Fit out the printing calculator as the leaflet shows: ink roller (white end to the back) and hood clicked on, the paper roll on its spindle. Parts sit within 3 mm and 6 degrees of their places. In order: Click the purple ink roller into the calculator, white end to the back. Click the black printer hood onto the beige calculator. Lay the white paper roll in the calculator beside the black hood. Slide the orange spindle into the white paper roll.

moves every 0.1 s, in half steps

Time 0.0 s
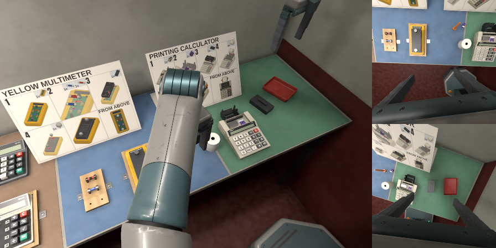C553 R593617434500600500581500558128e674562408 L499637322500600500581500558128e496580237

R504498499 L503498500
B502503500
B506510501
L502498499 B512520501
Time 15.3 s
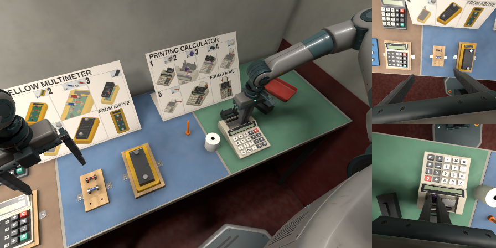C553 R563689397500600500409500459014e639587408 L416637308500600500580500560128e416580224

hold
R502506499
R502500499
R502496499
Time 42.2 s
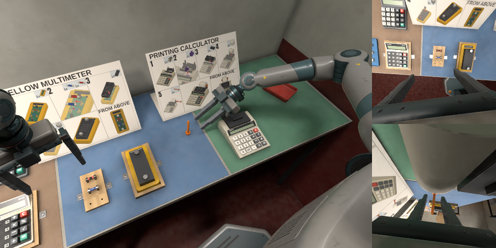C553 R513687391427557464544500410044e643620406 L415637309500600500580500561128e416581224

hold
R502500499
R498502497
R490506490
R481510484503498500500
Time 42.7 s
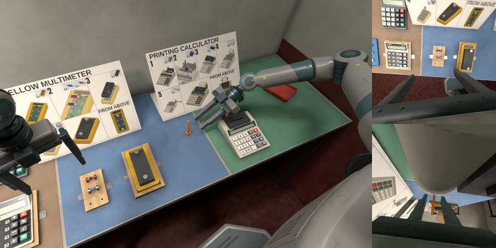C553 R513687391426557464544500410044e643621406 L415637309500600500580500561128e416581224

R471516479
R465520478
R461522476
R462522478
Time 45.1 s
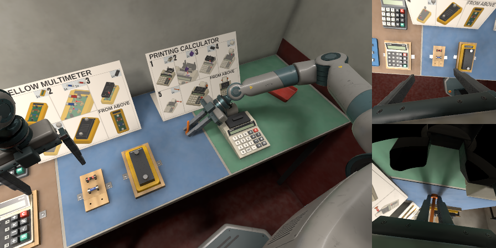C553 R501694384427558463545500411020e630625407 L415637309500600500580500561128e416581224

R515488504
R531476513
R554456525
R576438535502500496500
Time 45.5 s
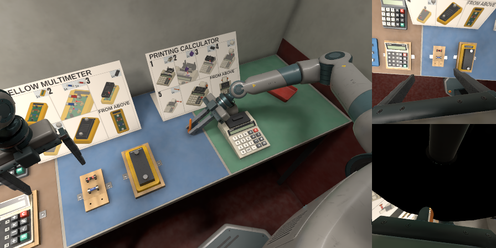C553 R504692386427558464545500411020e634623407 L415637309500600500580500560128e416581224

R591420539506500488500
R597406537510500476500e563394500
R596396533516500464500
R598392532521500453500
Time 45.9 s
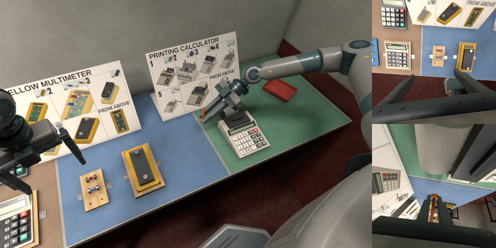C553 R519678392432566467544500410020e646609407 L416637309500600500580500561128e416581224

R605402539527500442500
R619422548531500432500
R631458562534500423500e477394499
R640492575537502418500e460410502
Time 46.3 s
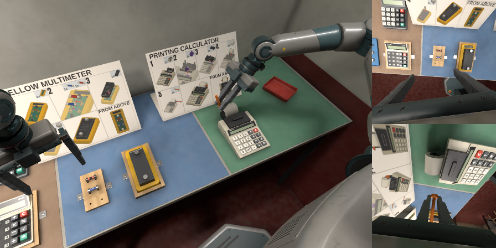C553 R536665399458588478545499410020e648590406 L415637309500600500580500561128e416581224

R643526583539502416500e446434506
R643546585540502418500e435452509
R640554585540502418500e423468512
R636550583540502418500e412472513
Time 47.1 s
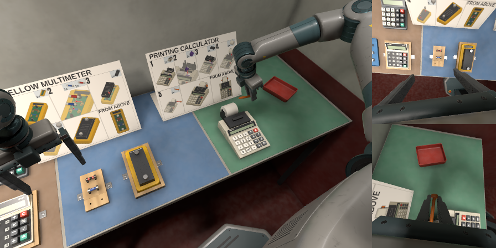C553 R576676422540590518542499409020e627581409 L415637309500600500580500561128e416581224

R519564509517500469500
R503560500
R499540498
hold
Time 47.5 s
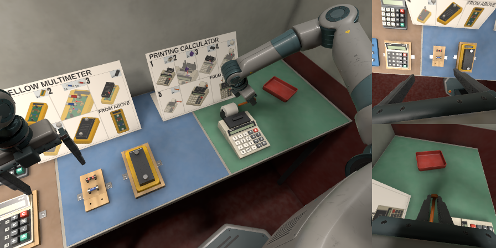C553 R577686424552582524542500409020e616587410 L415637309500600500580500560128e416581224

R502506499500500500500
R502500499
hold
hold
R499500498
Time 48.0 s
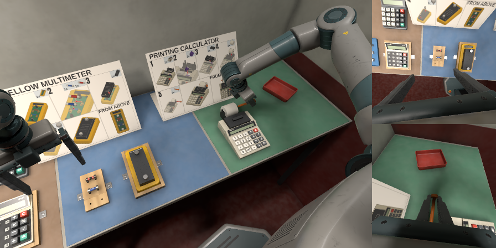C553 R577687423552582524542500409020e615588410 L415637309500600500580500561128e416581224

R498504497
R495506496
R493508497
R490508497
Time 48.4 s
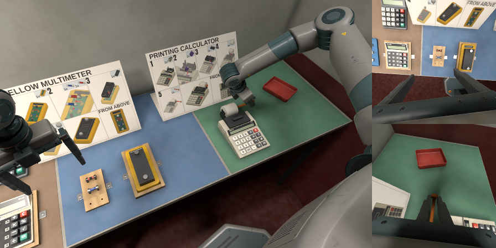C553 R576688423552582524542500409020e614588410 L415637309500600500580500561128e416581224

R489506495
R490502492
R490500492
R490498492
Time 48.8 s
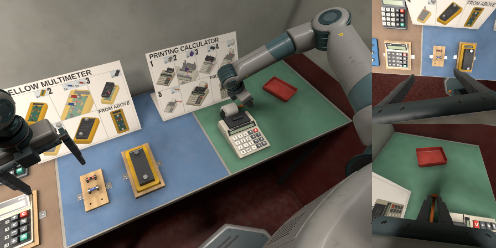C553 R574689422552582524542500409020e612589410 L415637309500600500580500561128e416581224

R488498494
R488498494
R487498492
R487498492
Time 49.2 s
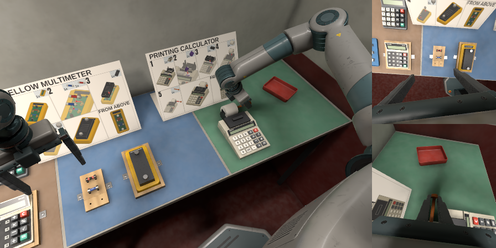C553 R572689421552582524542500409020e610589410 L415637309500600500580500560128e416581224

R487498492
R488498494
R488498494
R488498494
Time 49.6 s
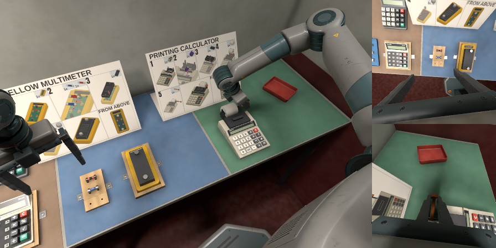C553 R570689420552582524542500409020e608590410 L415637309500600500580500561128e416581224

R488498494
R488498494
R488498494
R488498494
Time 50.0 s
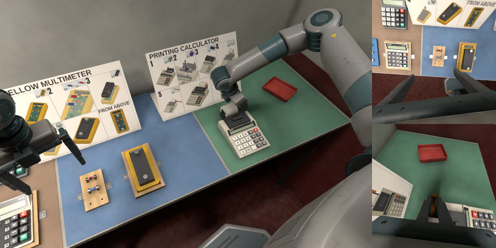C553 R568689419552582524542500409020e606590410 L415637309500600500580500561128e416581224

R488498494
R491498494
hold
hold
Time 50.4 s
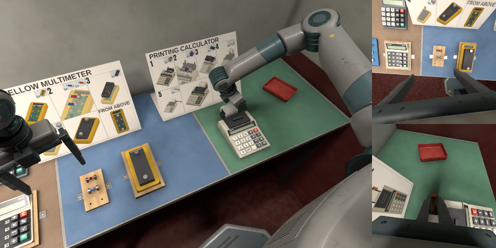C553 R566689419552582524542500409020e604590410 L415637309500600500580500561128e416581224

hold
hold
R502500499500500500514
hold
hold
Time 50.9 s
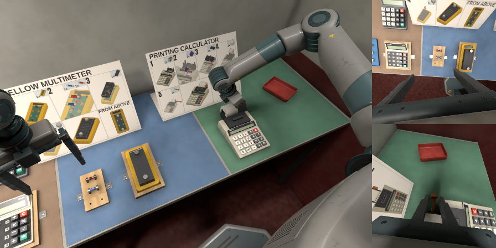C553 R566689419552582524542500409034e604590410 L415637309500600500580500561128e416581224

R502498499
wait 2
R504498499497500507500
R508500501493500515500
R515500504488500525500
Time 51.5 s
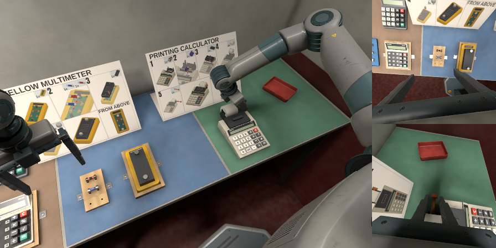C553 R567689419549584523542500409034e606590410 L415637309500600500580500561128e416581224

R519500506485500535500
R520498508483500539500
R520498508483500541500e620498494
R520496508482500540500
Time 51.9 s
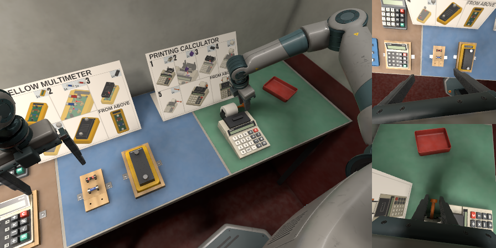C553 R569689420531594514542500409034e624589410 L415637309500600500580500561128e416581224

R517496507482500540500
R517496507482500540500
R519496506482500540500
R516496506485500535500
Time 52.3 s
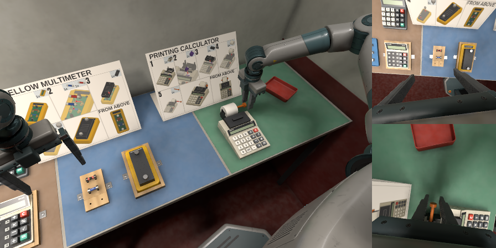C553 R572688421513599506542500409034e642591407 L415637309500600500580500561128e416581224

R512496504488500528500
R508496501493500517500
hold
hold
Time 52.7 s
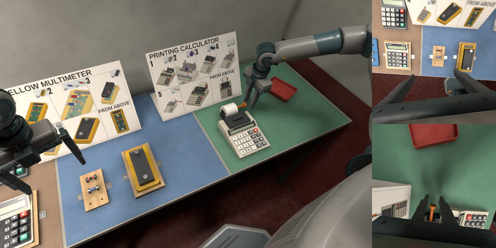C553 R573688422500600500542500409034e652593405 L415637309500600500580500561128e416581224

hold
hold
R502498499500500500473
hold
hold
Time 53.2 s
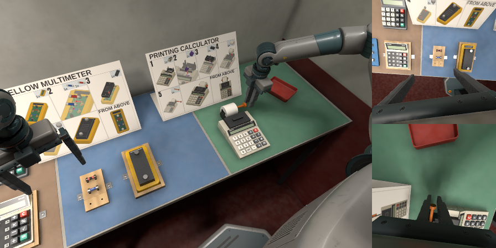C553 R573688422500600500542500409006e652593404 L415637309500600500580500560128e416581224

hold
R497498495
R487498492
R479498488
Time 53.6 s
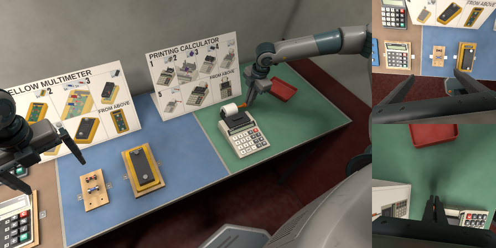C553 R572688421500600500542500409005e652593405 L416637309500600500580500561128e416581224

R474500487
R470500485
R469498483
R469498483
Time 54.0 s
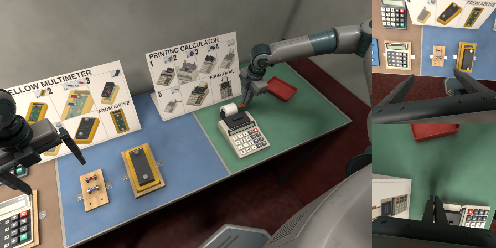C553 R568688419500600500542500409005e648593406 L416637309500600500580500561128e416581224

R471498486
R475498488
R480498489
R486498490
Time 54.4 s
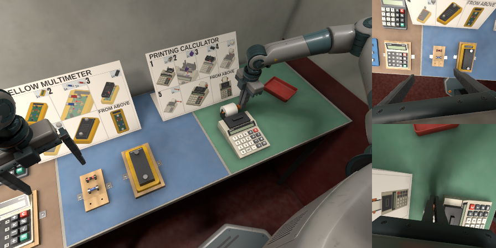C553 R564688418500600500542500409005e644593407 L415637309500600500580500561128e416581224

R487498492
R490498492
hold
hold
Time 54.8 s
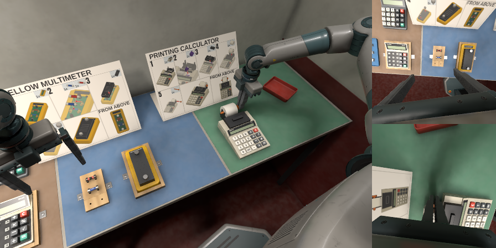C553 R562688417500600500542500409005e643593407 L415637309500600500580500561128e416581224

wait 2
R512492504e506492498
R526480506
R537450501
R543422492
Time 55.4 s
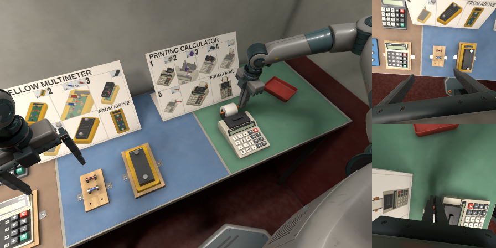C553 R565685418500600500542500409005e645591407 L415637309500600500580500561128e416580224

R543402482
R542398476500500500540
R534414479500500500540
R525434483500500500540
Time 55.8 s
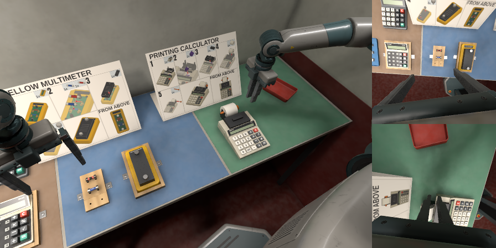C553 R571670415499600501542501409035e655586403 L415637309500600500580500561128e416580224

R515460490499500498540e510482493
R508480494499500498535
R505492497
hold
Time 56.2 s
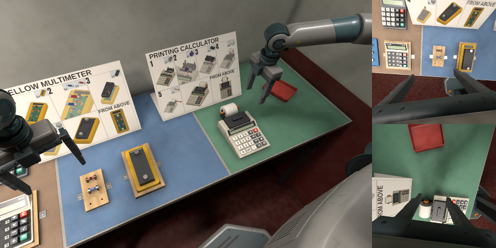C553 R573666414500600500542500409080e657584402 L415637309500600500580500561128e416581224

hold
hold
hold
hold
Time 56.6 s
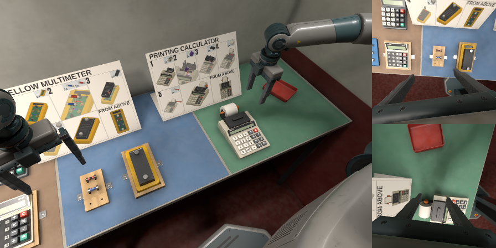C553 R573666414500600500542500409080e657584402 L415637309500600500580500560128e416581224

hold
hold
hold
hold
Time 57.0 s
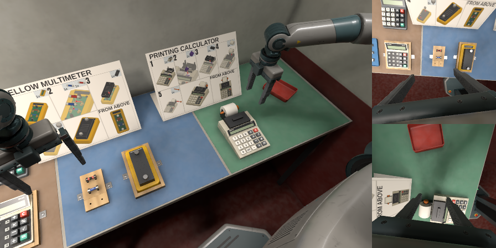C553 R573666414500600500542500409080e657584402 L415637309500600500580500560128e416581224

done
